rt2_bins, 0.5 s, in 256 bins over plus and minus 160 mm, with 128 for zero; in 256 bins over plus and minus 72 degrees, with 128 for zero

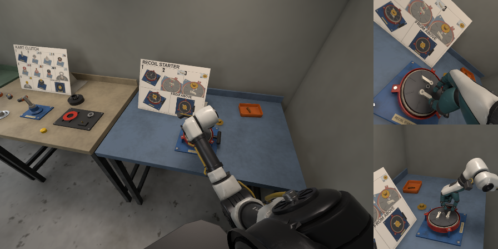R 490 -358 92, 1 2 -100, 76 -65 -1, 8, tips 15 30 125, 15 63 125, 7 43 71, -10 41 63, -22 40 57. Base. Camera 62 -42 690, 61 -33 -72, -47 -88 0

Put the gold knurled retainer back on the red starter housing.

0 128 128 128 128 128 128 234 128 128 128 128 128 128 128 128 130 128 127 130 128 127 130 128 128 128
